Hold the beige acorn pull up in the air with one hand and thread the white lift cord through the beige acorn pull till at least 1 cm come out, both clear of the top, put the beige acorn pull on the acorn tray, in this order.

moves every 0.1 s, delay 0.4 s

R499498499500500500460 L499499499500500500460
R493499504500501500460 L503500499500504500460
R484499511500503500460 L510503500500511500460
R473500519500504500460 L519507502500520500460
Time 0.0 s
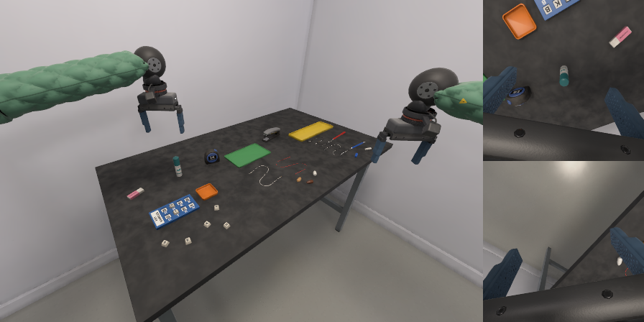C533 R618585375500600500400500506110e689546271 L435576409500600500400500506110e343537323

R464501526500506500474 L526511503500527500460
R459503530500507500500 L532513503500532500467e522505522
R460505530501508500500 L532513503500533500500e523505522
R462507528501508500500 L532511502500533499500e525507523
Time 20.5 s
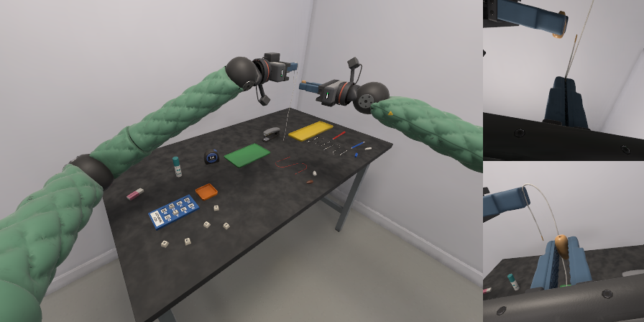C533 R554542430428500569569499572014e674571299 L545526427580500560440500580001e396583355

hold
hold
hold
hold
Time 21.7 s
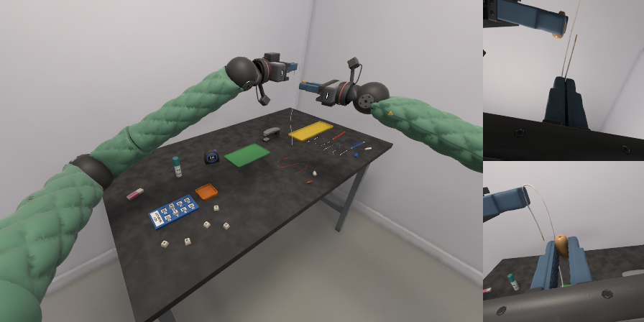C533 R554542430428500569569499572014e674571299 L545526427580500560440500580001e396583355

hold
hold
hold
hold
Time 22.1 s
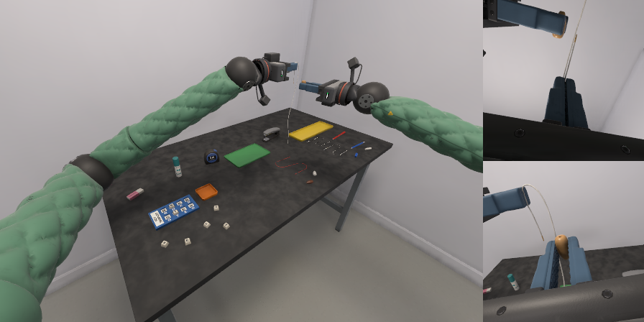C533 R554542430428500569569499572014e674571299 L545526427580500560440500580001e396583355

hold
hold
hold
hold
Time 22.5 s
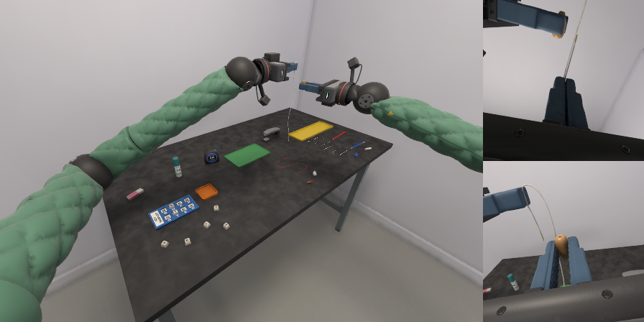C533 R554542430428500569569499572014e674571299 L545526427580500560440500580001e396583355

hold
hold
hold
hold
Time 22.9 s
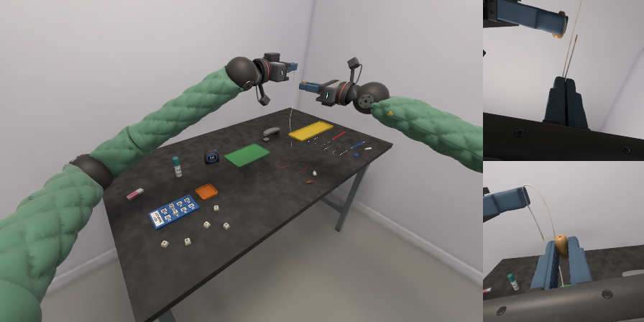C533 R554542430428500569569499572014e674571299 L545526427580500560440500580001e396583355

hold
hold
hold
hold
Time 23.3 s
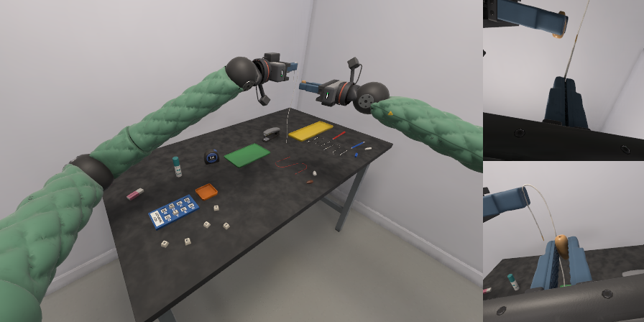C533 R554542430428500569569499572014e674571299 L545526427580500560440500580001e396583355

hold
hold
hold
hold
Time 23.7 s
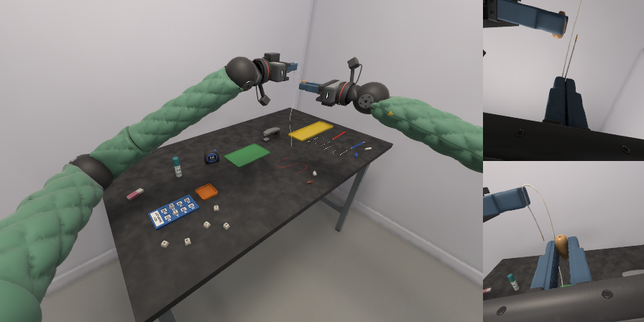C533 R554542430428500569569499572014e674571299 L545526427580500560440500580001e396583355

hold
L505494502
L512489505
L516488504
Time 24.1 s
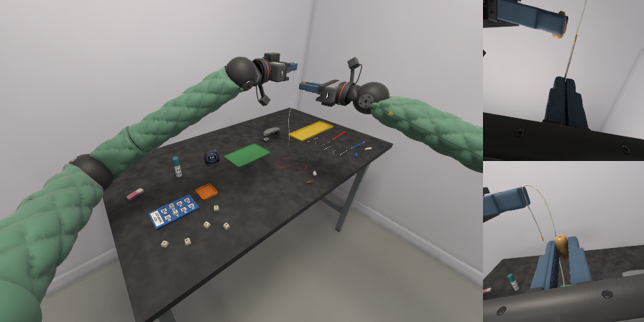C533 R554542430428500569569499572014e674571299 L545526427580500560440500580001e396583355

L515491501
L512494498
L509496495
L505498494
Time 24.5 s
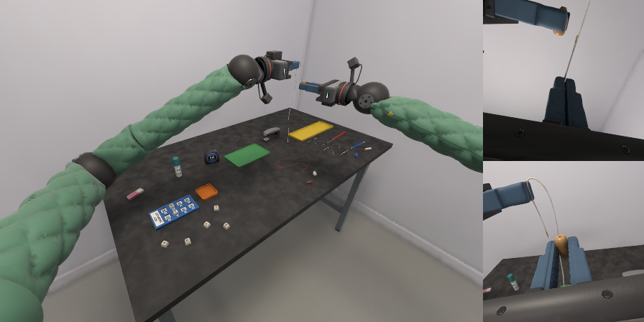C533 R554542430428500569569499572014e674571299 L549523429580500560440500580001e400580357

L502499495
hold
hold
L500498499
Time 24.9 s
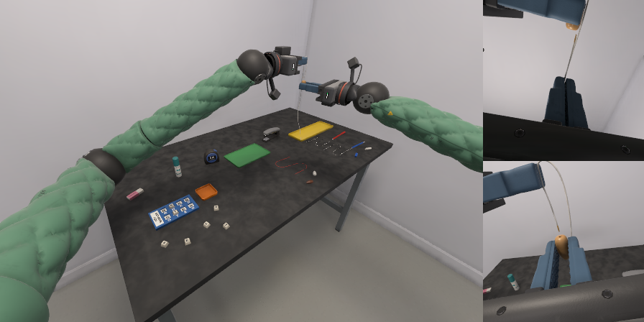C533 R554542430428500569569499572014e673571299 L553522429580500560440500580001e404580359

hold
hold
hold
hold
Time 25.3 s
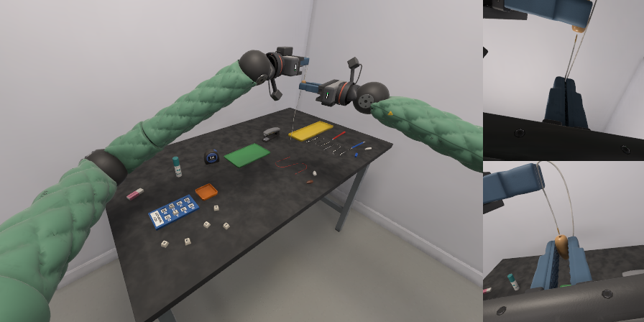C533 R554542430428500569569499572014e673571299 L554522428580500560440500580001e405581359

hold
hold
hold
hold
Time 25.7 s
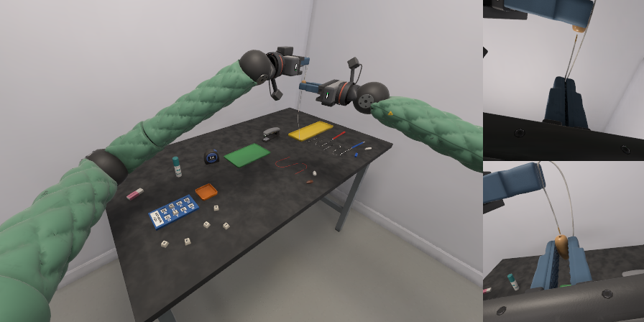C533 R554542430428500569569499572014e673571299 L555522428580500560440500580001e405581359

hold
hold
hold
hold
